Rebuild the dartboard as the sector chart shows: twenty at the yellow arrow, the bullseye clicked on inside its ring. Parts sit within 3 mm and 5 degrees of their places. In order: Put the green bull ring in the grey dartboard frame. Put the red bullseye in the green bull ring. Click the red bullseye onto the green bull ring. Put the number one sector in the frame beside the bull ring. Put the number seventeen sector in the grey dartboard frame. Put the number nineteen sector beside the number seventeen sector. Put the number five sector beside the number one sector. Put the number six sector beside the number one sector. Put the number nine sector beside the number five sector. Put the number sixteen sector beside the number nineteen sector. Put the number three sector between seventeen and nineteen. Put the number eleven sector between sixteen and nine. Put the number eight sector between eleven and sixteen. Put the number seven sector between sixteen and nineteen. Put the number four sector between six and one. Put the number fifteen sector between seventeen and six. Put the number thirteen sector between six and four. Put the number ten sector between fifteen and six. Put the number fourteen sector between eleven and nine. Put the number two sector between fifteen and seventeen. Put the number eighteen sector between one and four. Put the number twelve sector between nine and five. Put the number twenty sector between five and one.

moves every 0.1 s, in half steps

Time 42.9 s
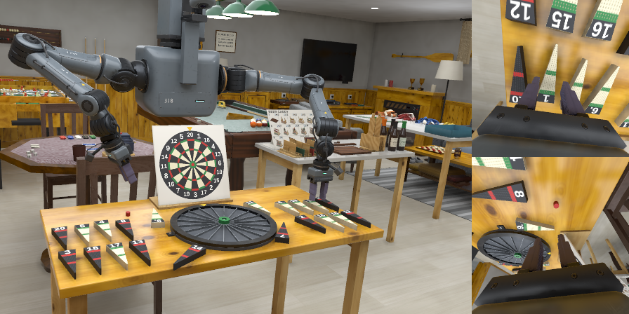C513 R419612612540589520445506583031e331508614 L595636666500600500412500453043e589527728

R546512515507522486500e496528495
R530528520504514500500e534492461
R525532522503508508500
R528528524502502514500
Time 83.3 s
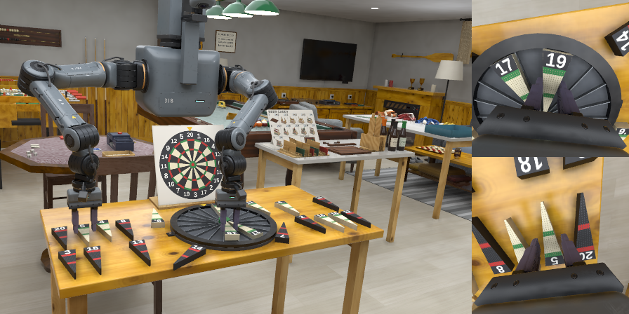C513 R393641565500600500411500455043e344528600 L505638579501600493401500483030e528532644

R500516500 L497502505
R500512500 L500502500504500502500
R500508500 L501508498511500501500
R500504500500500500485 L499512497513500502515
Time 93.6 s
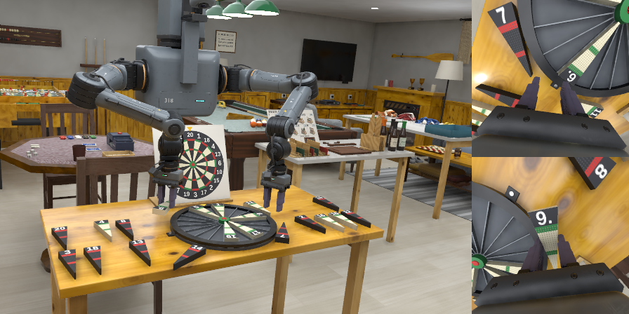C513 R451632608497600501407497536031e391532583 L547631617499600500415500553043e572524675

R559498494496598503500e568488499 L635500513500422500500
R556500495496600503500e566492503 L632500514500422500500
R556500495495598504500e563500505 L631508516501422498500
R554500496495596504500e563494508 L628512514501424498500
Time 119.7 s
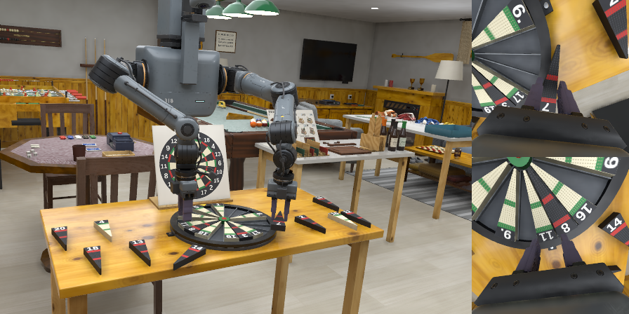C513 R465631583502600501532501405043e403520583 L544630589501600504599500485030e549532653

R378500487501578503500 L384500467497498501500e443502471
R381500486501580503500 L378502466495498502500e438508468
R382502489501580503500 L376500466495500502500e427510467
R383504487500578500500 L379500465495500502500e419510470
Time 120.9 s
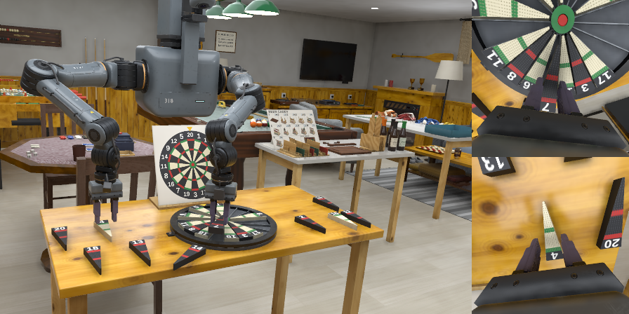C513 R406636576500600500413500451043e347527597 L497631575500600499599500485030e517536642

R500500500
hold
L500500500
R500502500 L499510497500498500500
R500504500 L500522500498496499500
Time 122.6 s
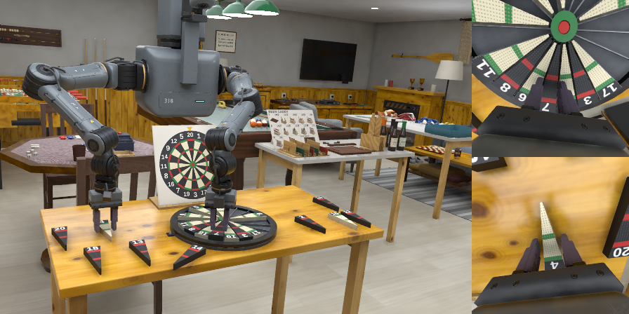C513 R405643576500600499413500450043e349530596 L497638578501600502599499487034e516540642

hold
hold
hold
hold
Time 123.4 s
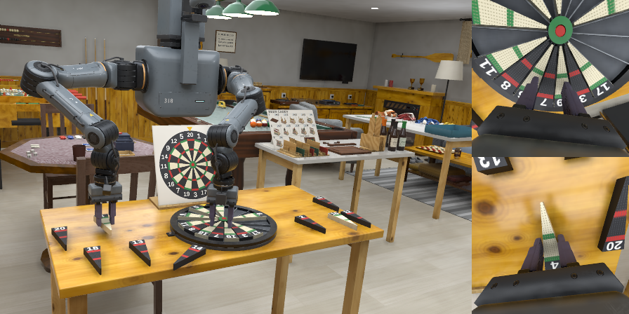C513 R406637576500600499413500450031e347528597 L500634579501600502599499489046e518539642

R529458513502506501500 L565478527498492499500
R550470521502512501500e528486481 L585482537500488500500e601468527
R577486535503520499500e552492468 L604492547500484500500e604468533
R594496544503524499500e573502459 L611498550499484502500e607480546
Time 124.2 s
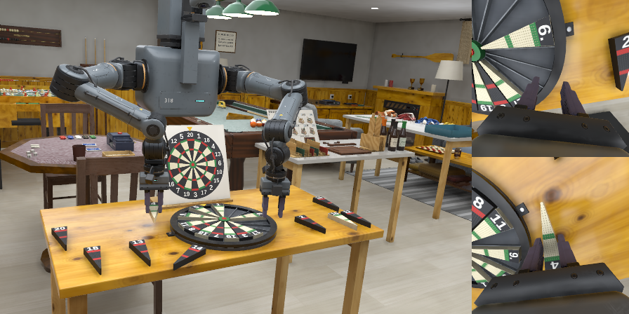C513 R444632594501600502402501482031e376528585 L545631600501600501599499512043e560531662

R617500556503532499500e616518483 L617500553500482500500
R617500556503530499500e616518492 L616500550500482500500
R616500555503530499500e620522503 L617500553499484502500
R618498554503532499500e615522512 L617498551497484501500
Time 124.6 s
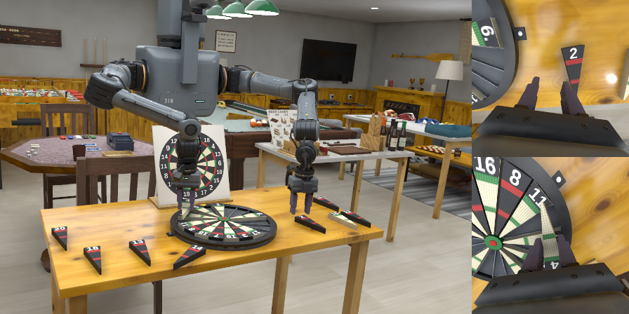C513 R470632607502600504400502506031e402533583 L571631612500600501597500525043e573529676

R620500555503532499500e615520521 L618502554500482500500
R617500556503530499500 L615504552500482500500
R617500556503530499500 L616508550498484499500
R614500554503530499500 L614512550498484499500
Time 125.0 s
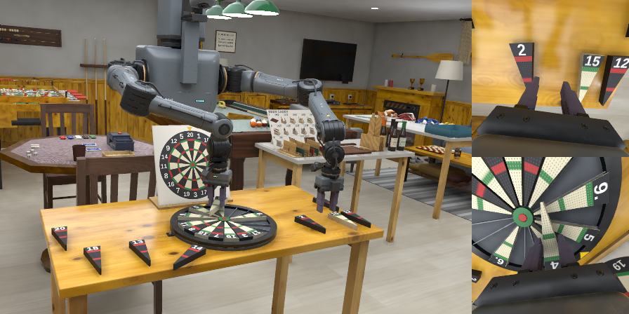C513 R496632619503600505405501530031e427537590 L597632624500600500593500537043e579530687

R600500547502526501500 L599516544500486500500
R582500538502522501500 L581518535500488500500
R554502526503514499500 L555514524500492500500
R533500515501508498500 L533510515500494500500
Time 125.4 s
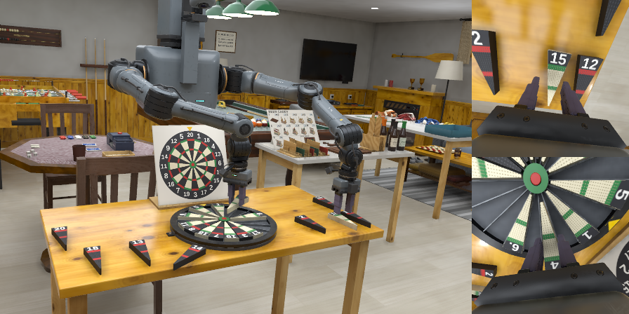C513 R512632627503600507410500543031e443540600 L612635631499600500590500544043e580533689

R515500506 L513504505
R504500502500502500500 L504502502
L500500500
hold
R500502500
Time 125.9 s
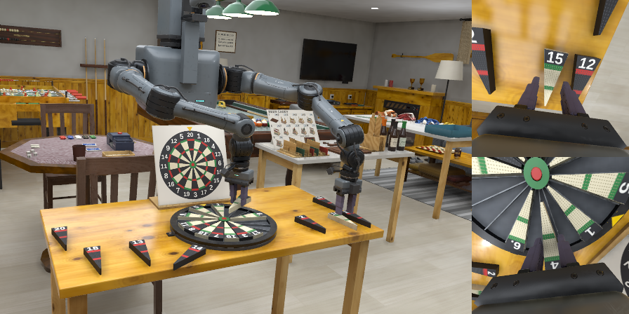C513 R513632627503600506410500544031e445541601 L614636632500600500589500545043e580534689

R501512498 L500502500
R499524497499498502500 L500504500
R497528496 L500508500
R496524494 L501510498499500497500
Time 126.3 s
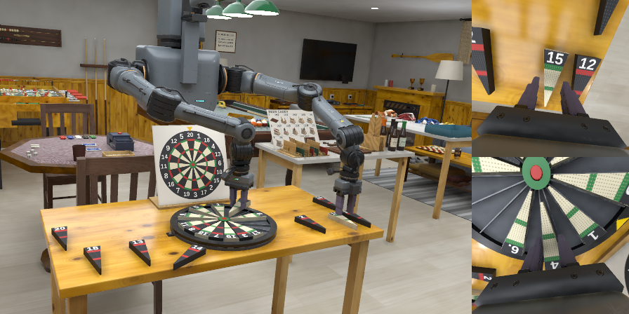C513 R513636627503600506410500544031e446543602 L614637632500600500589500545043e580534689

R495514488 L501514498
R492508485 L501516498
R492504485 L501518498
R494502490 L500518500
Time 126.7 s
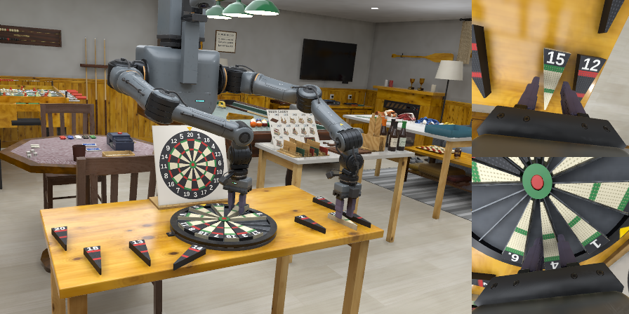C513 R511639624503600506410500544031e444544601 L614640631501600500589499545043e579537688

L500516500
R500502500497500501500 L500512500
R502508501493500505500 L500508500
R501512503490500506515 L500504500500502500484
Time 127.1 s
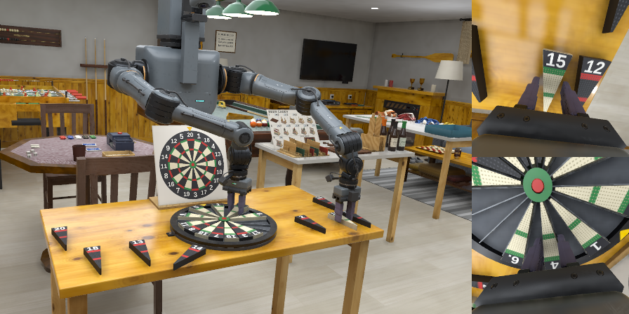C513 R511639624501600504410499544031e445544602 L614643631501600500589499545043e578538687

R501508503491500504500e518496514 L500502500
R500502500e512490506
Re502496501
hold
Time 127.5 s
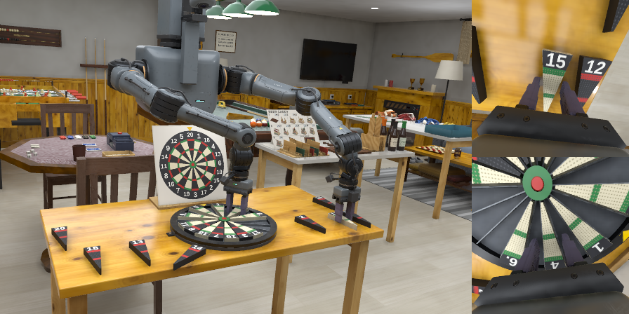C513 R511640624499600500410499544046e448543604 L614643631501600500590499544034e578539687

hold
R500498500 L500498500
R500492500 L500488500
R500482500 L500476500500500500496
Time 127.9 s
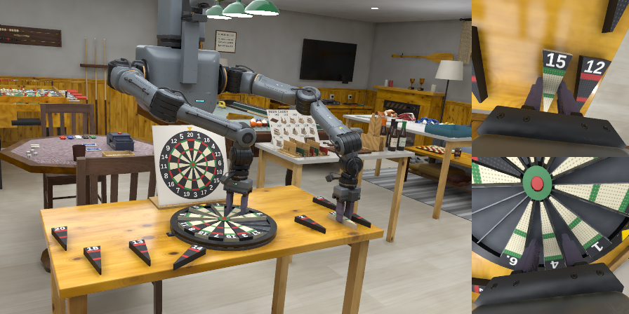C513 R511640624499600500410499544046e448543604 L614642631501600500590499544030e579538687

R499470497e496470491 L498462499500502500500
R493464492500498500497e496456487 L490452497500506500500
R481468477500492500500e484460478 L472456488500520500500
R465476459500486500500 L449470481500536500500
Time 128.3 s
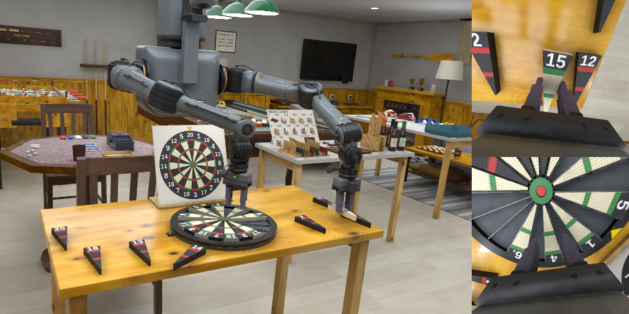C513 R509633622499600500409500541046e446535601 L611633630501600499593499538030e581532691

R443488435500480500500 L421484470501556498500
R430496417498474499500 L399496464502572496500e494478481
R419500404498468499500 L383500456504582497500e483478464
R416500401498466499500e413474460 L380500454503588499500e479482453
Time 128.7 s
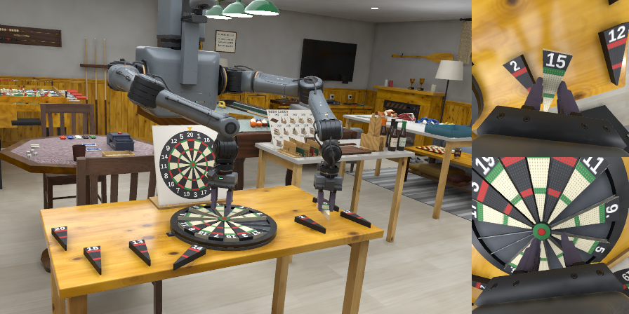C513 R495631604500600499403501523043e430531590 L590632622503600500599497487030e580527687

R413500399497468501500 L376500457504590497500e471484447
R414498395498468499500 L376498452502590496500e462484442
R411504398498466499500 L374504456504590497500e457488435
R413500399497466501500 L374502456504590497500e448484431
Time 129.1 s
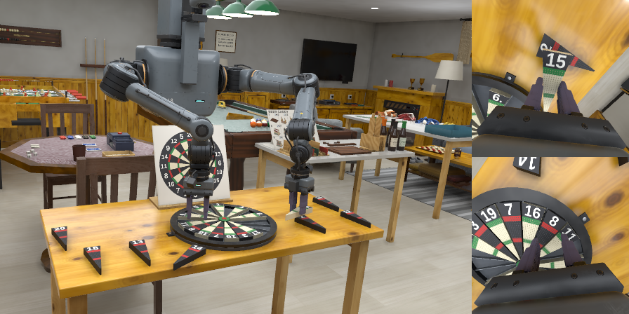C513 R476631582501600497400501498043e411525584 L563632612505600499567496426030e572524674

R415498398497466501500 L378498453504588497500e436486429
R413502397497466501500 L382502455505586496500e431488429
R410508400497468501500 L393502463506576496500e431492438
R420508398496468498500 L415498465504562497500e440488451
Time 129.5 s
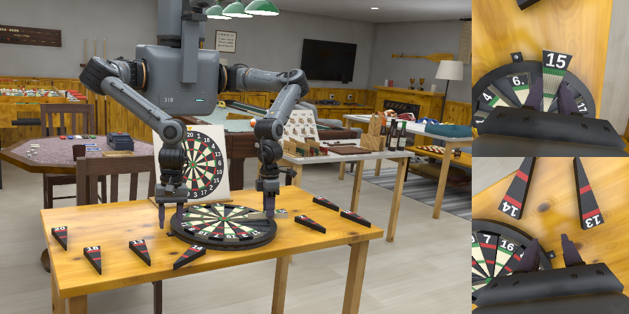C513 R457632559502600496404500472043e398521583 L537631602507600499509498400030e557521659

R427518415498472499500e460516500 L441504479503544499500
R441516431497476501500e470522501 L464500486500526500500e482498486
R458514451497484501500 L487500495500512500500e488500492
R474508471498490499500e491504500
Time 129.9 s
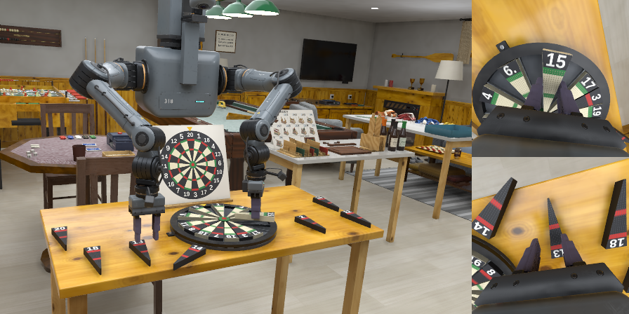C513 R443635543502600495410500456043e392524583 L528632599507600499485500401030e551521654

R492504485e496504498 L501500498
Re499506497
R503496499
hold
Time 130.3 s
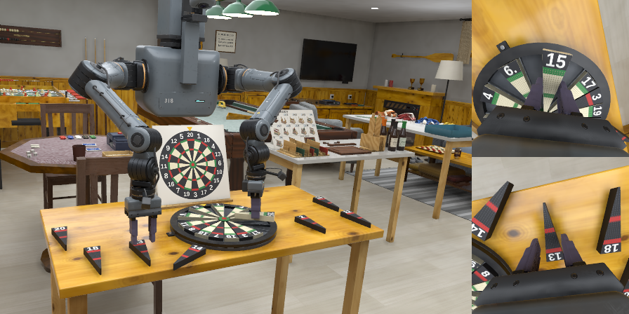C513 R442636541503600495411500454043e391525583 L528632598507600498486500401030e551521654

L500502500
R499502502 L501512498
R500504500 L501522498503500499500
R498508499 L497526501
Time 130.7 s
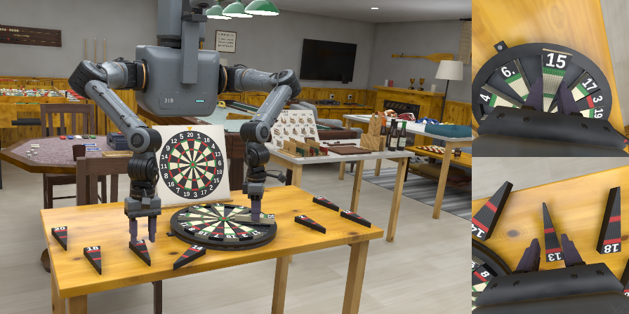C513 R442636541503600495411500454043e391525583 L528635598507600500486501401030e550523653

R498508499499500502500 L496524500
R499512502 L490516502498500499500
R500514500 L486508502
R500516500 L483502502
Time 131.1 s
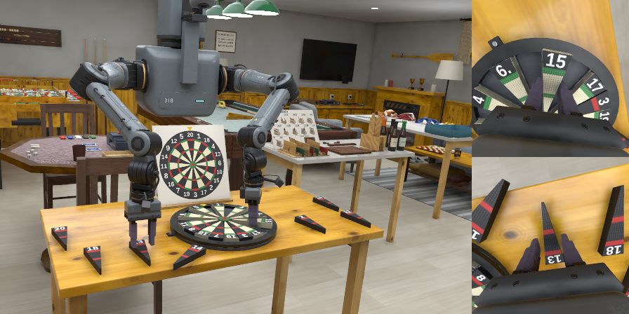C513 R442639541502600494411499454043e392527583 L526638599508600499486500401030e548526653

R500516500 L488500501
R500514500 L496502500501500503500
R500510500 L498504499500500504500
R500506500 L501508498500500509500
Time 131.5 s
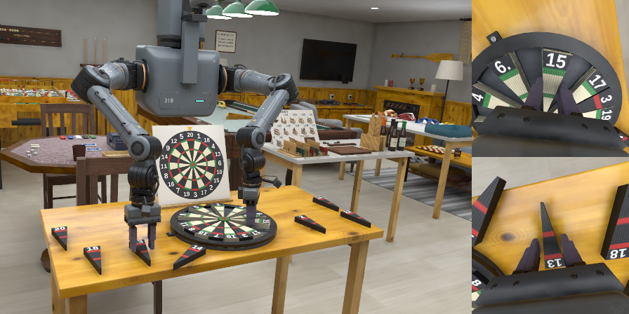C513 R442642541502600494411499454043e393529583 L524639599506600500485501401030e548526653

R500504500500500500485 L503510499501500512515
L503506499502500510500
hold
hold
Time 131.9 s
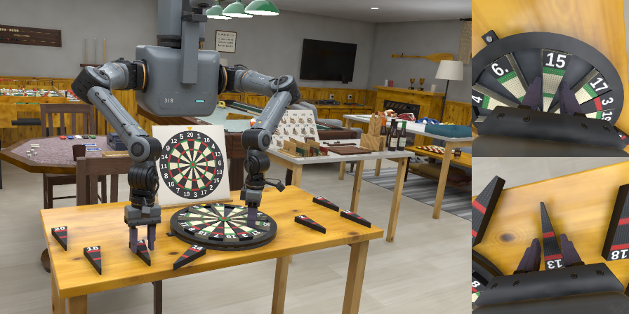C513 R442642541502600494411499454033e393529583 L525640599500600500485500401044e550528654

L500500500
hold
R500498500
R500488500500500500496 L500492500
R500476500 L503482504500496500500e506482501
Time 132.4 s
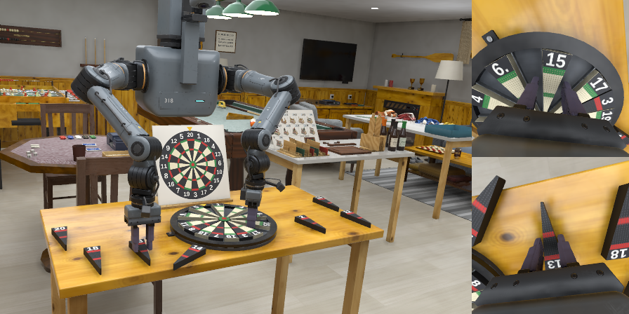C513 R442641541502600494411499454031e393528583 L525640599500600500485500401045e550527654

R502460501 L514470512500488500500
R507452508500502500500 L529464526498478499497
R524458524503510499500 L550468546498464499500
R540470541503518499500 L568478564500450500500
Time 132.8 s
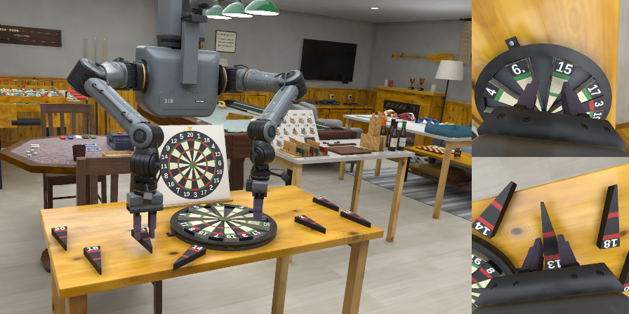C513 R444632544502600495410500457031e390523583 L531633605501600499502499400042e559522660

R563484562503528499500 L583490579500438500500e581494580
R579496579503536499500 L589496584498432499500e579494590
R591502594503540499500 L594500589498428499500e573502598
R595502599504544500500 L594500589499428502500e567504606
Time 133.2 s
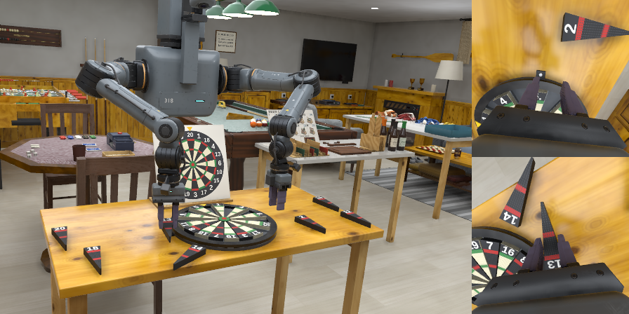C513 R461630560502600496402501481031e398524583 L550631623502600498551497414042e576521680

R597502599504546500500 L594502589499428502500e555506607
R599500600503544499500 L597500588497428501500
R599500600503544499500 L596500590497428501500
R596500601505546498500e587520522 L593502590497430501500e524504611
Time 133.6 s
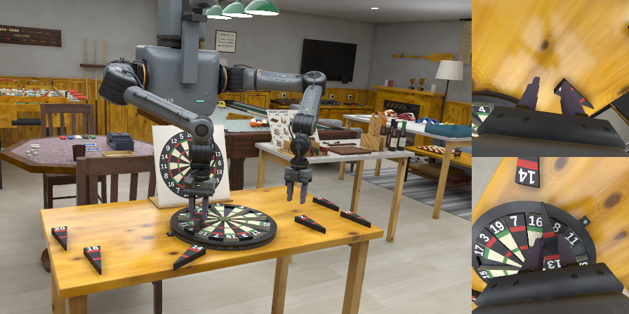C513 R482630583501600497401502515031e415530585 L571631643502600497589497454042e586523706

R597500599504546500500 L594502589497430501500
R597500599503544499500 L595502587497428501500
R596502601503544499500 L595506587497428501500
R595502596503544499500e598508555 L589512584496432503500
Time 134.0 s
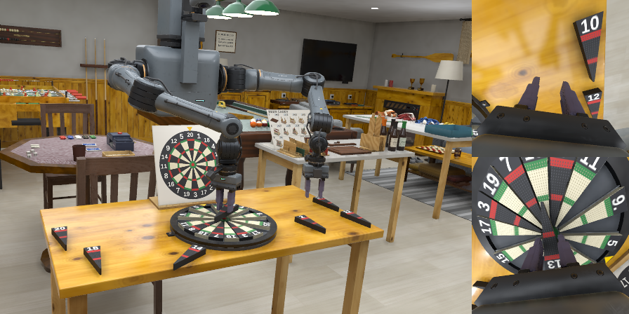C513 R503630605501600499412501548031e435535594 L592632663503600496600498508042e589525729

R583502583502538501500e590498557 L579516574496440503500
R568500569502532501500e572506553 L566516561497450501500
R545500548503522499500 L546514542497466501500
R527500527501512498500 L527508525500480500500
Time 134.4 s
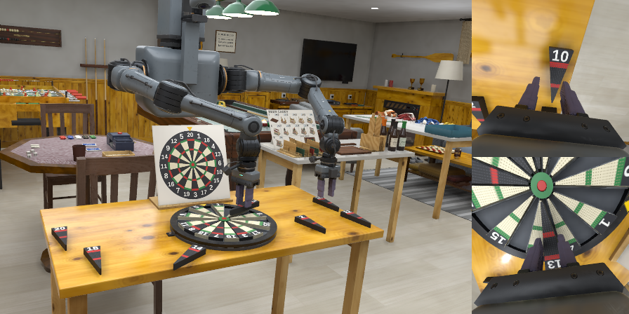C513 R518631621501600501426500568031e451536605 L606635677503600495590500544042e587527741

R512500511500506500500 L511504510500490500500
hold
hold
L501500498
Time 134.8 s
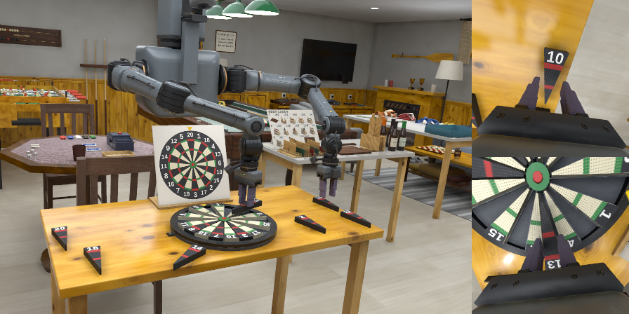C513 R520631622501600501428500570031e452537606 L608636678503600495587500548042e587527742

R501502498
R499512497500502500500
R498522499500504500500 L498504499
R496526498 L498508499
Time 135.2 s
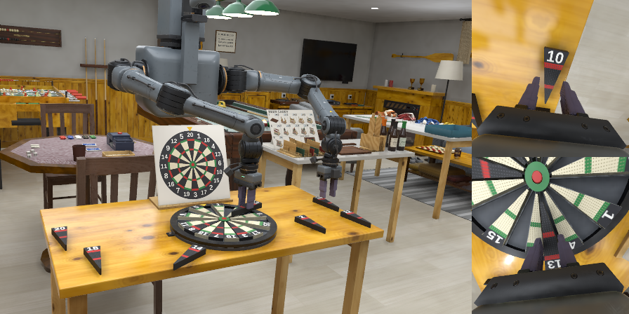C513 R520633622501600501429500571031e453538607 L608636678503600495588500548042e587528741

R494522495 L501510498
R491516491 L501512498500502500500
R489508487 L501514498
R489504490 L500514500
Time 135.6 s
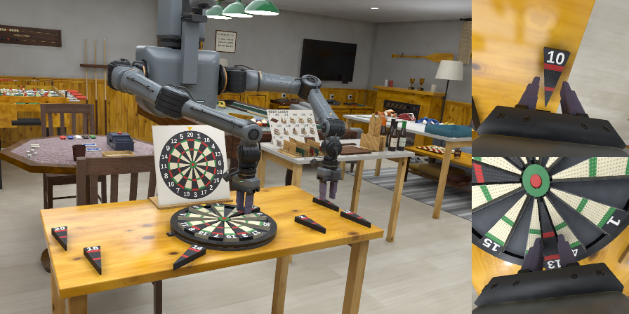C513 R518637620501600501430500571031e451540606 L608639677503600495588500547042e587528740

R493500492 L500514500
R497500496 L500514500
R498502499499502502500 L500512500
R501504503496502503500
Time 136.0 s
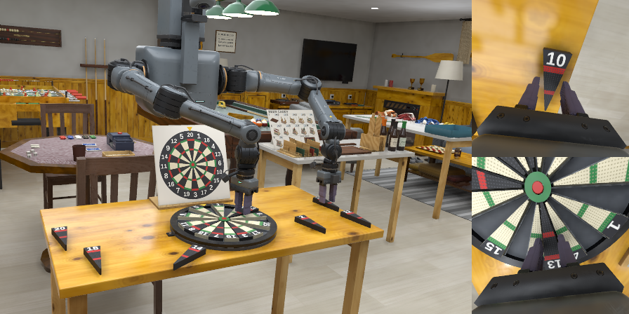C513 R517637619501600501430500571031e450540605 L608642677503600495588500548042e587529738

R503502504495500506515 L500504500500500500485
hold
R500500500
hold
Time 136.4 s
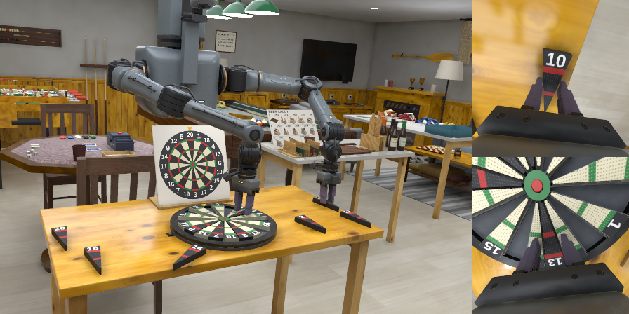C513 R517638619498600498430500571046e453540608 L608642677503600495588500548031e588529738

R500500500 L500498500
R500494500 L500488500
R497488496 L500474500500500500496
R491480482500498500500 L499460497500502500500
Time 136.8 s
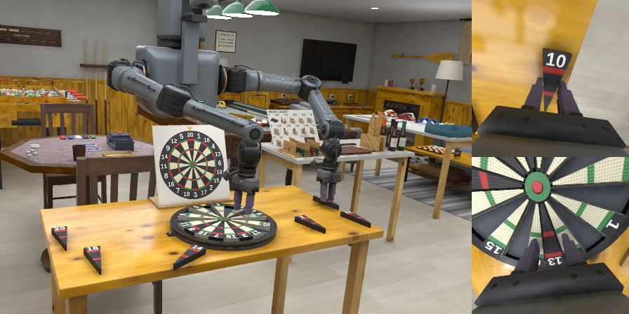C513 R517636619498600498430500571046e452539607 L608639677503600495588500548030e587529740

R482474461500496500497 L492452494500504500500
R469476434498492499500e466470465 L477458479503514499500
R454484414499490502500e458456463 L460470464503528499500
R443492392499488502500e453462460 L437484443503542499500
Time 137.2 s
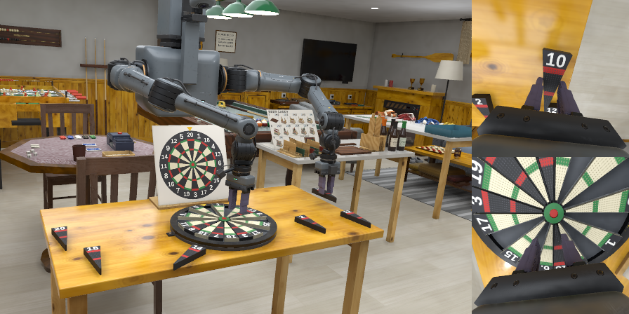C513 R510632606498600497426500567043e446533600 L603630673503600495593499537030e587526740

R440498381500486500500 L418496431503554499500
R435500377500486500500 L406502420504562497500
R437498378497486501500 L402502416504566497500
R437500378497486501500 L398500414503568499500e496496394
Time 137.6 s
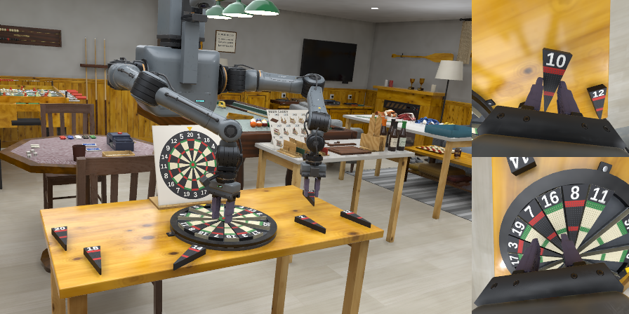C513 R497631579498600496419500559043e434529592 L584630656503600497600497492030e589526722

R438502376497488501500 L398500414504568500500e487492385
R437506378499488502500e485500490 L401500413504568500500e477492383
R440510381499486502500e489514499 L400500415503568499500e470496383
R446516396498488499500e496522500 L400500415503566499500e457496386
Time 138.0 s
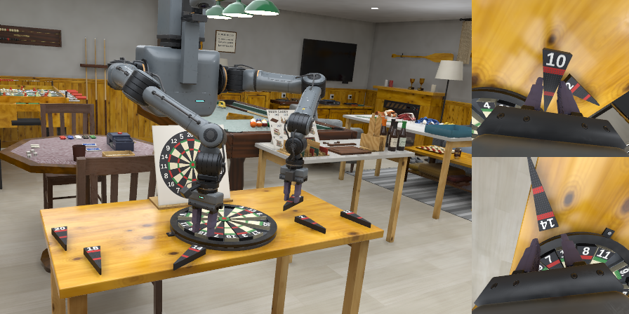C513 R484632552497600496414500550043e429530590 L561630636502600498582497443030e584524697

R454520415498490499500 L400500415503566499500e449496386
R472512441 L401500413502568501500
R486508466497496501500 L403500417502566501500
R491506486 L413502428503556499500
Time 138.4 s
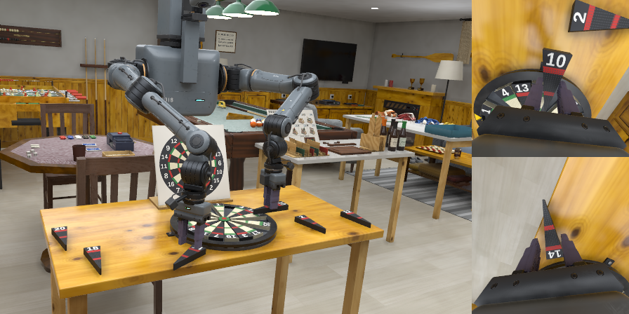C513 R476635538497600495411500545043e432534592 L540630617501600500543499410030e571524673

L430502439503546499500
R501500498500500500500 L452500457502532501500e455494452
L472500476499520502500
L489500490
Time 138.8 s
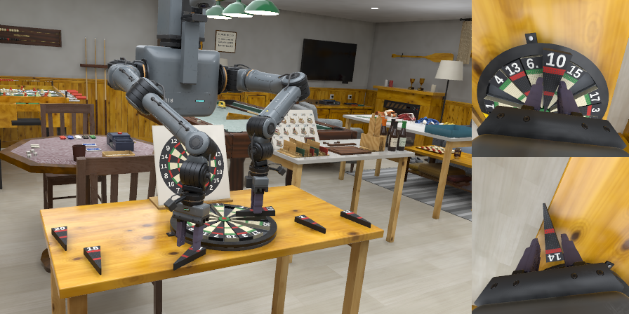C513 R476636537497600495411500545043e432535592 L528631607501600501518500402030e560524661

hold
L500498500500500500500
hold
hold
hold
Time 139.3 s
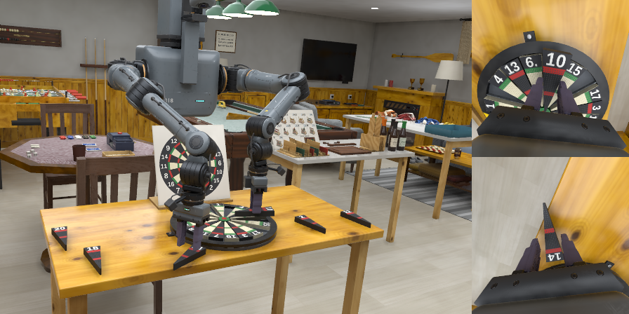C513 R476636537497600495411500545043e432535592 L528631607501600500517500401030e560524661

R499502502 L501514498501500498500
R499504502 L502526496
R499506502 L496528498
R502508501 L494524499498498499500
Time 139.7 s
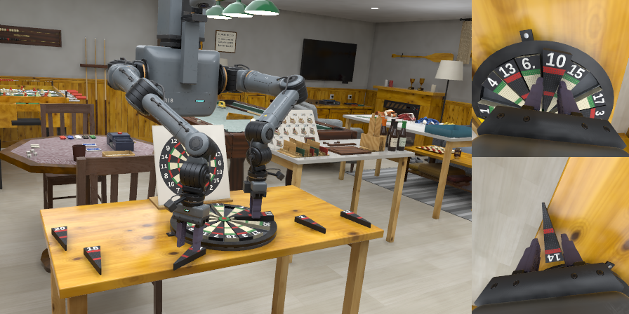C513 R476637538497600495411500545043e432535592 L527636607502600501517500401030e558527660

R502512501 L489516499
R500514500 L485508499
R500516500 L484502496
R500516500 L488500496
